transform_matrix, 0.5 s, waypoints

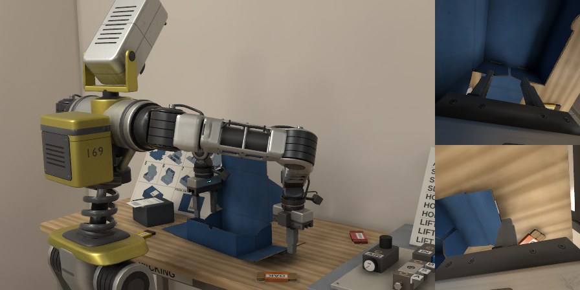R 438 -268 49, 0 3 -100, -4 -100 -3, 0. L 455 114 78, 1 0 -100, -100 4 -1, 60. Base. Camera -778 -1269 617, 67 72 -17, 73 -69 -2
right matrix: 0.999 -0.040 -0.001 0.438 -0.040 -0.999 0.026 -0.268 -0.002 -0.026 -1.000 0.049; gripper: 0.000
left matrix: -0.037 -0.999 0.009 0.455 -0.999 0.037 -0.002 0.114 0.002 -0.009 -1.000 0.078; gripper: 0.060
base: 0.000 0.000 0.000

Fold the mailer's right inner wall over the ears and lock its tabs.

right matrix: 0.999 -0.040 0.002 0.441 -0.040 -0.996 0.082 -0.203 -0.002 -0.082 -0.997 0.109
left matrix: -0.038 -0.999 -0.001 0.452 -0.999 0.038 0.000 0.115 0.000 0.001 -1.000 0.070
